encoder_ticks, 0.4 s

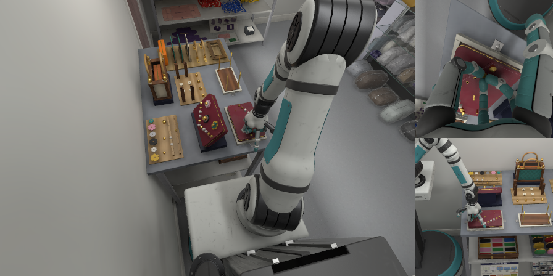R joints 21 29 127 0 24 -84, 438 -147 46, 0 0 -100, 46 89 0, 7, tips 0 -12 134, 100 -32 139, 7 8 133, -7 9 133, -101 -33 139. Torso joints 755. Base. Head -12 60. Camera 7 172 825, 49 -10 -87, -21 -98 0
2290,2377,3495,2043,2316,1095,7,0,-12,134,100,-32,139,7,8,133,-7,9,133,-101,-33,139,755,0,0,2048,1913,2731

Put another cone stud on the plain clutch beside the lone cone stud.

2290,2379,3495,2043,2315,1095,9,0,-14,134,100,-32,139,8,10,133,-9,10,133,-101,-33,139,755,0,0,2048,1913,2731
